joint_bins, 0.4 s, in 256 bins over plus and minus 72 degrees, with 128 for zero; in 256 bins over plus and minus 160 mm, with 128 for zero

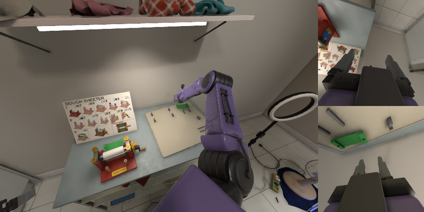R joints 128 49 -12 75 -121 -6 -75, 556 -689 121, 55 -41 -72, 60 80 0, 40. L joints 159 27 -7 125 41 -2 97, 509 296 206, 54 -19 -82, 34 94 0, 94. Torso joints 794. Base. Head -42 42. Camera 112 -57 717, 55 -50 -67, -67 -74 0

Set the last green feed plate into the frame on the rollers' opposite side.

112 135 144 118 120 130 124 109 128 128 128 128 128 128 128 255 128 128 128 128 128 128
